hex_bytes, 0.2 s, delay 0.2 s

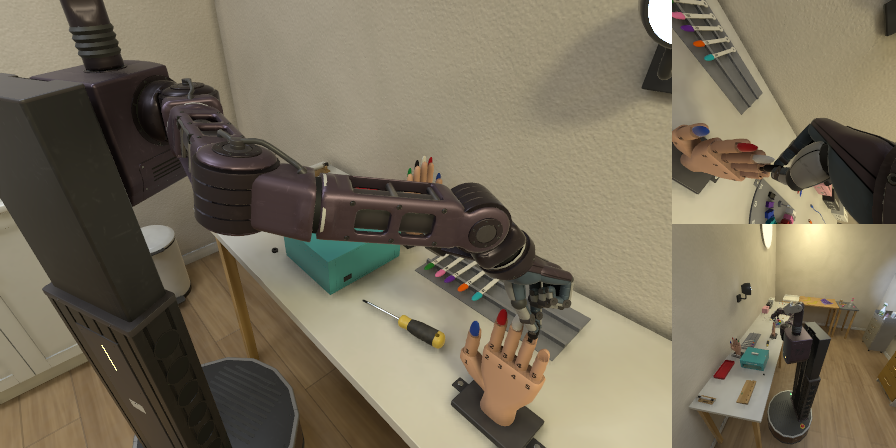R 252 407 354, 18 91 -37, 85 4 52, 0, tips 12 32 104, 14 42 105, 6 37 54, -8 36 48, -18 35 43. Base. Camera 644, -2 56 83, 100 4 0

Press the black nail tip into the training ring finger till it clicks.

7EB8017E4800800800FEC800800800800800800800800800800800800800800800800800800
